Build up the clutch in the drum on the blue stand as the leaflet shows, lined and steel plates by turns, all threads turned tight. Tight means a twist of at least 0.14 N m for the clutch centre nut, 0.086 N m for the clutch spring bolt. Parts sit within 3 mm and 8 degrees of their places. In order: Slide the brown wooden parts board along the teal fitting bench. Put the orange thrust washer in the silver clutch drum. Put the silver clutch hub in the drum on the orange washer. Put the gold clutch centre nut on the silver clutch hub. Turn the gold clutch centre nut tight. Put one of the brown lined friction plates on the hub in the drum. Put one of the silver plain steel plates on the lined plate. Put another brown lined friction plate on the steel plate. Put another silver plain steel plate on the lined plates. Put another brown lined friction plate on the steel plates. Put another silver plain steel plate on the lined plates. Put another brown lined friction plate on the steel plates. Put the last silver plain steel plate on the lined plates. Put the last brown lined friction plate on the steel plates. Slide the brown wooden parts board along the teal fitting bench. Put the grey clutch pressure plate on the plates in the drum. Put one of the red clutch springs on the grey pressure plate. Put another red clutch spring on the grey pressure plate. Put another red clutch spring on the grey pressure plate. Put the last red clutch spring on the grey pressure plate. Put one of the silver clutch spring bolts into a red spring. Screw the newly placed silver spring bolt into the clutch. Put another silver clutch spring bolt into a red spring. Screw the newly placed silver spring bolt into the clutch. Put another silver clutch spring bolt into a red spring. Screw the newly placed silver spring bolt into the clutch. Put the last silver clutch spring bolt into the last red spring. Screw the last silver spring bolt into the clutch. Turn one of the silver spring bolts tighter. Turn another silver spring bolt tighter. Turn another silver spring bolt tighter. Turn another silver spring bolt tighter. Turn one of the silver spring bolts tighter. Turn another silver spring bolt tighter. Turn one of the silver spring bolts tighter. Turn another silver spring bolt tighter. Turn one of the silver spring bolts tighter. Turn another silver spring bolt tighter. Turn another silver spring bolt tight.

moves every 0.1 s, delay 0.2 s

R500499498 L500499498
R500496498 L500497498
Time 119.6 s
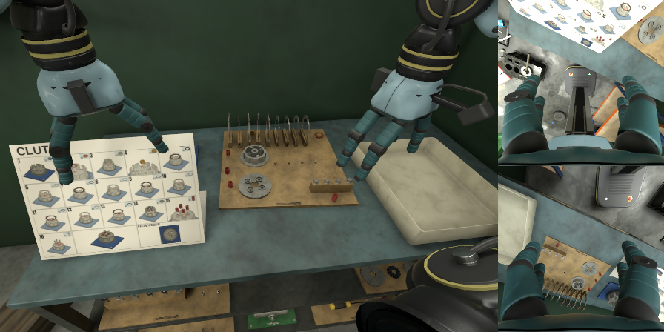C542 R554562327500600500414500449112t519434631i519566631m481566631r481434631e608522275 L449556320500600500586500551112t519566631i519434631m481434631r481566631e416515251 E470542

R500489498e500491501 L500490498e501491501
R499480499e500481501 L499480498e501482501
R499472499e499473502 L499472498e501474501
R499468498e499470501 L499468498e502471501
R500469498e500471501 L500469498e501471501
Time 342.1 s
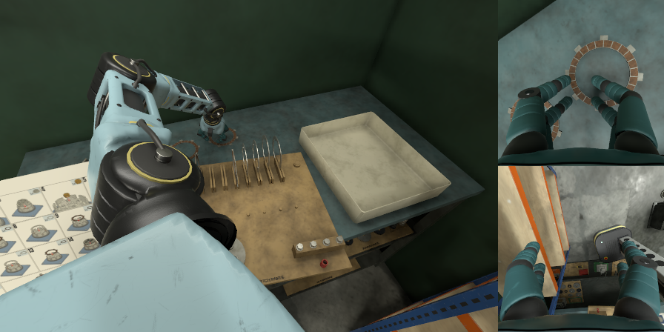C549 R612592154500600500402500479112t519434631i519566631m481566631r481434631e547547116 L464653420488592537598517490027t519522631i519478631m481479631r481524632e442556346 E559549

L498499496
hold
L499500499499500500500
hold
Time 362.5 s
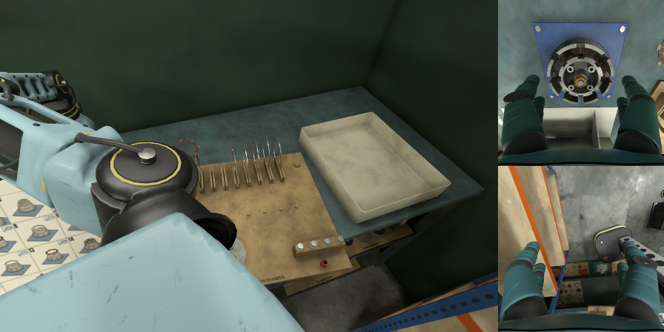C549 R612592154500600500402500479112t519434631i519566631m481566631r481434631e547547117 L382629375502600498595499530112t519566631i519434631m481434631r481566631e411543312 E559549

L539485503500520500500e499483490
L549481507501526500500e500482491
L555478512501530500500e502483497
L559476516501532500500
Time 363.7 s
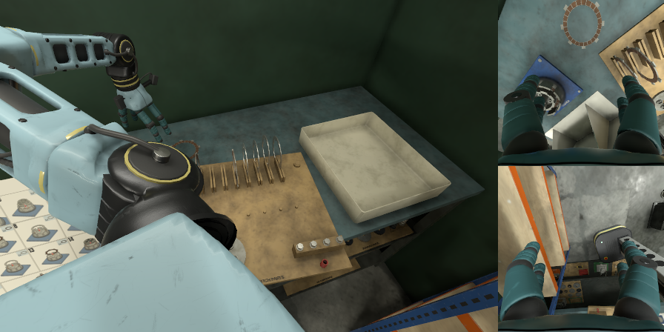C549 R612592154500600500402500479112t519434631i519566631m481566631r481434631e547547116 L429610385500600499583500444112t519566631i519433631m481434631r481567631e415531314 E559549

L570475487500535500500
L572475480500535500500
L574475472500535499500
L576474465500535499500
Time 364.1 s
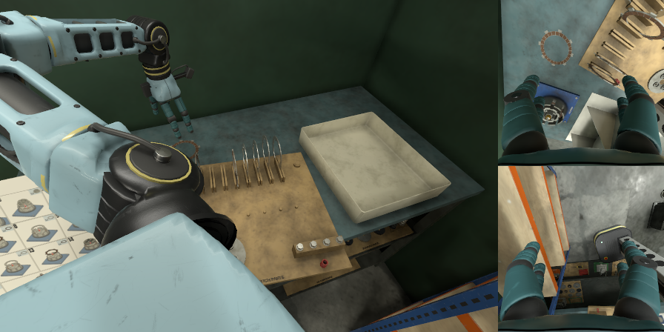C549 R612592154500600500402500479112t519434631i519566631m481566631r481434631e547547116 L451602382498600500557501418112t519566631i519433631m481434631r481566631e417530317 E559549

L578474459499535499500e507506515
L579475454499534500500
L580475449499534500500
L581475446499534500500
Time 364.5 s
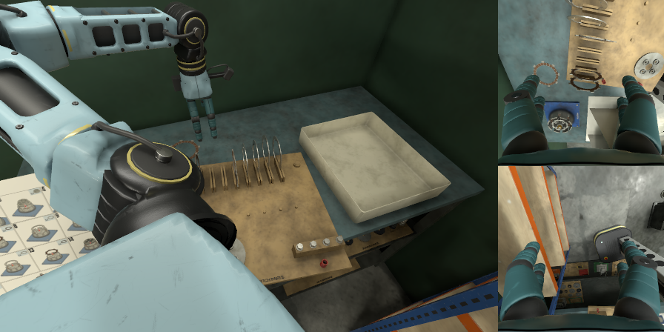C549 R612592154500600500402500479112t519434631i519566631m481566631r481434631e547547117 L475594371498600500523501403112t519566631i519433631m481434631r481566631e419531321 E559549

L581475445499535500500
L580476445498535500500
L575477449498533500500
L570478455498530500500
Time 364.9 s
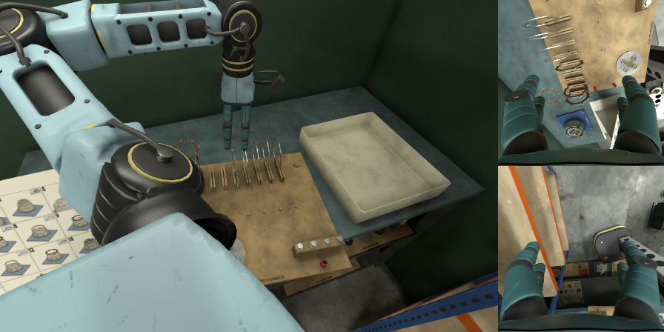C549 R612592154500600500402500479112t519434631i519566631m481566631r481434631e547547117 L500586355497600501486501401112t519566631i519433631m481434631r481566631e428537334 E559549

L561481464498526499500e579554545
L550484473499522499500e572537530
L534489482499515499500e548518517
Le527505507
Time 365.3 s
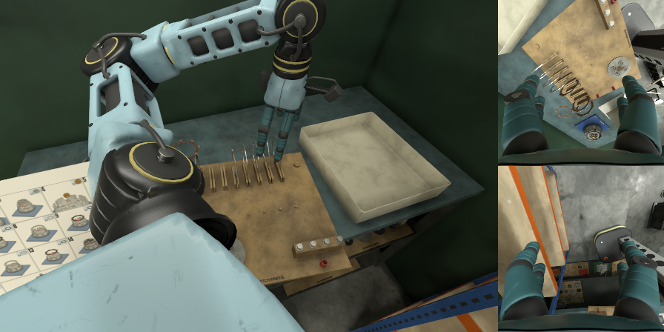C549 R612592154500600500402500479112t519434631i519566631m481566631r481434631e546547116 L519580343497600501457499410112t519566631i519433631m481434631r481566631e450553349 E559549

hold
L501498498500501500500
hold
hold
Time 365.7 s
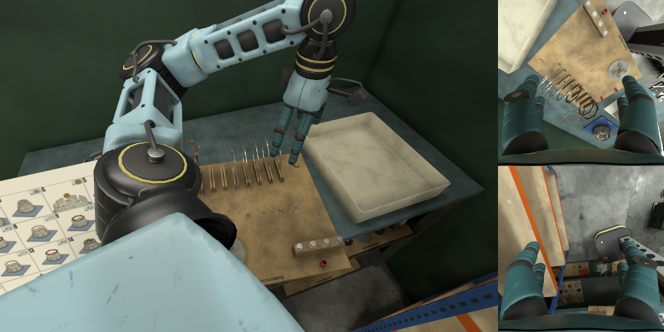C549 R612593154500600500402500479112t519434631i519566631m481566631r481434631e546547117 L524579341497600501450499413112t519566631i519433631m481434631r481566631e457555352 E559549

hold
hold
hold
L497500499
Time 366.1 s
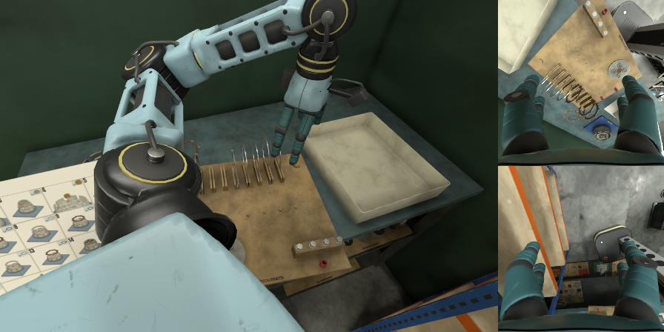C549 R612593154500600500402499479112t519434631i519566631m481566631r481434631e546547116 L524579340497600501451499413112t519566631i519433631m481434631r481566631e457555352 E559549

L497500499
L497500499
hold
hold
hold
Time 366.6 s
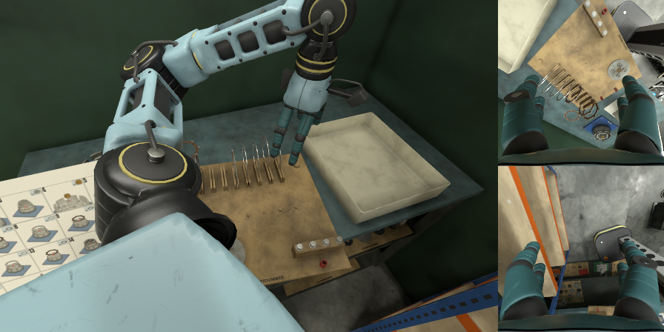C549 R612593154500600500402500479112t519434631i519566631m481566631r481434631e546547116 L524579340497600501451499413112t519566631i519433631m481434631r481566631e456555351 E559549

B499500502
B497501511
B494501525
B491501539
B488502550
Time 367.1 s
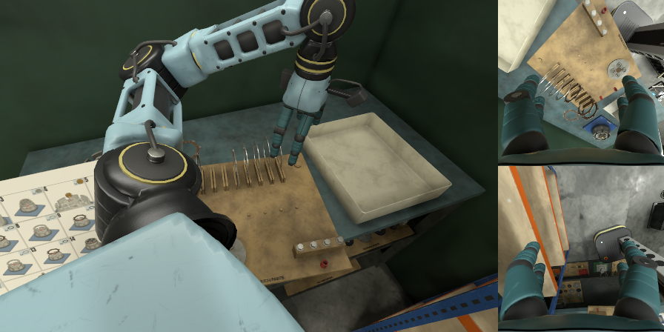C549 R612593154499600500402499479112t519434631i519566631m481566631r481434631e547547117 L524579340497600501451499413112t519566631i519433631m481434631r481566631e454555351 E559549

B485503560
B483503568
B481502574
B481502577
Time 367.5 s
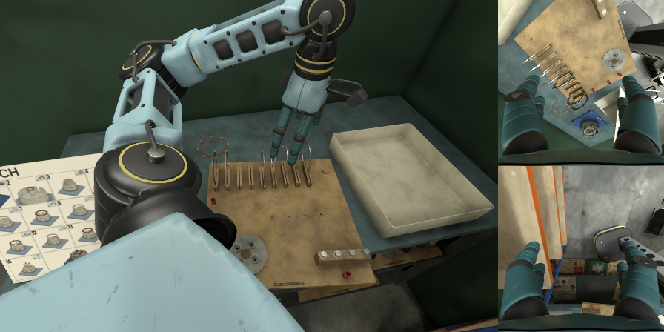C549 R612593154500600500402499479112t519434631i519566631m481566631r481434631e548547118 L524579340497600501451499413112t519566631i519433631m481434631r481566631e452555350 E559549

B481502577
B482503574
B483503568
B485502561
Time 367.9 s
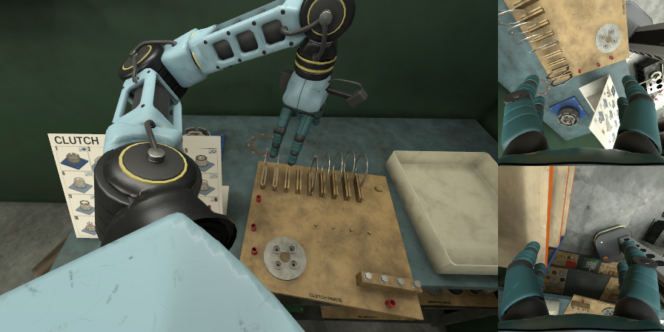C549 R612593154500600500402500479112t519434631i519566631m481566631r481434631e548547118 L524579340497600501451499413112t519566631i519433631m481434631r481566631e452555350 E559549

B487502551
B490501539
B494501525
B498501512
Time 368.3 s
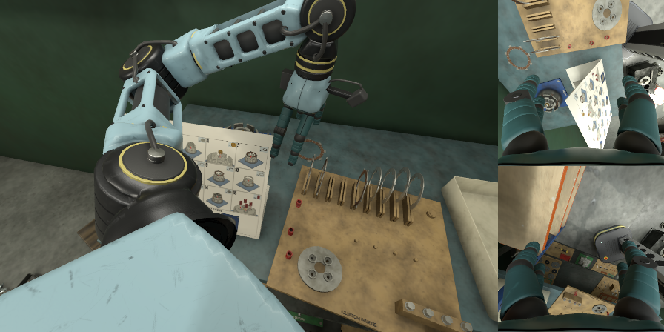C549 R612593154500600500402500479112t519434631i519566631m481566631r481434631e548547117 L524579340497600500451499413112t519566631i519433631m481434631r481566631e455555351 E559549

B499502511
B497505524
B495509543
B493511556
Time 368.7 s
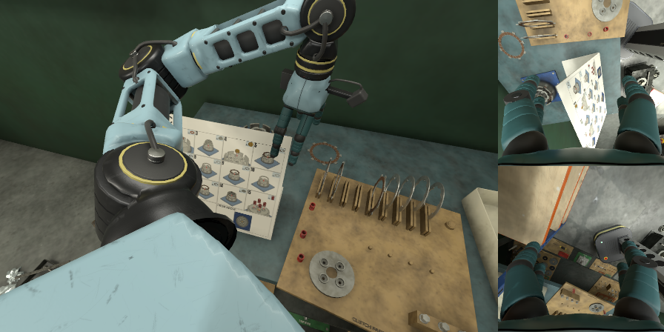C549 R612593154499600500402499479112t519434631i519566631m481566631r481434631e547547118 L524579340497600501451499413112t519566631i519433631m481434631r481566631e454555351 E559549

B493512562
B493512559
B494510549
B496507532
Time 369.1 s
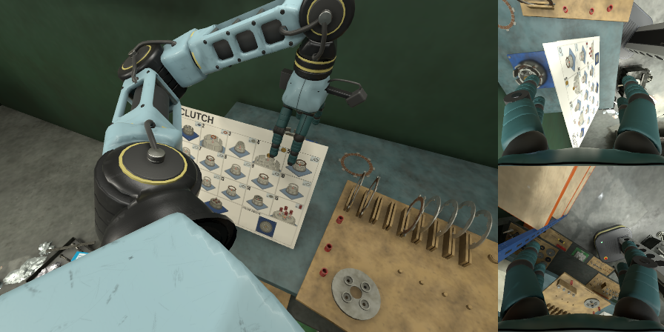C549 R612593154500600500402500479112t519434631i519566631m481566631r481434631e548547118 L524579340497600501451499413112t519566631i519433631m481434631r481566631e454555351 E559549

B499503514
hold
hold
hold
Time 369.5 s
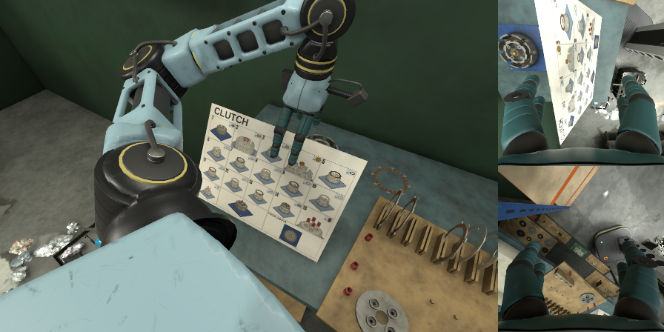C549 R612593154500600499402500479112t519434631i519566631m481566631r481434631e547547116 L524579340497600500451499413112t519566631i519433631m481434631r481566631e457555351 E559549

hold
hold
E497500
E480500
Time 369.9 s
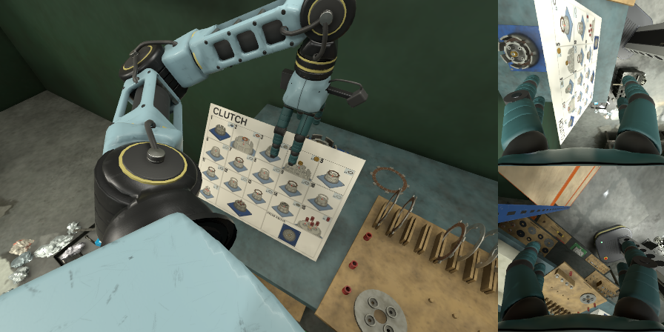C549 R612593154500600500402499479112t519434631i519566631m481566631r481434631e546547116 L524579340497600501451499413112t519566631i519433631m481434631r481566631e456555351 E559549

E451500
E416500
E387500
E371501
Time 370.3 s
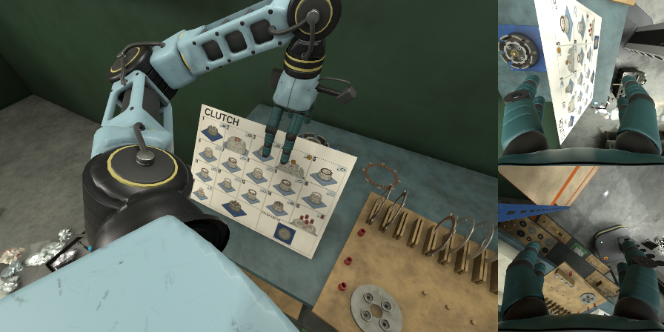C549 R620593167500600500405500468112t519434631i519566631m481566631r481434631e559547122 L512579342497600500460499408112t519566631i519433631m481434631r481566631e444555346 E552549

E371501
E388500
E419500
hold
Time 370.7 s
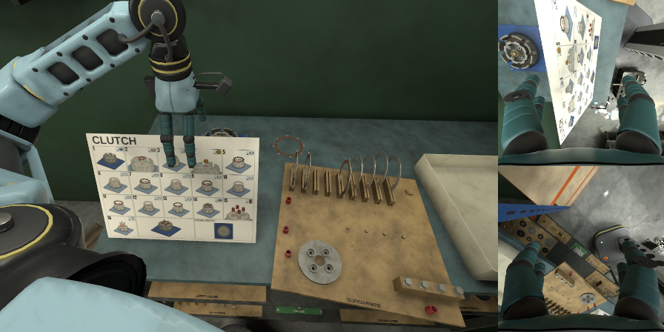C550 R637593235500600499434500425112t519434631i519566631m481566631r481434631e606547166 L455579333497600499512499401112t519566631i519433631m481434631r481566631e394555302 E522550

hold
hold
hold
hold
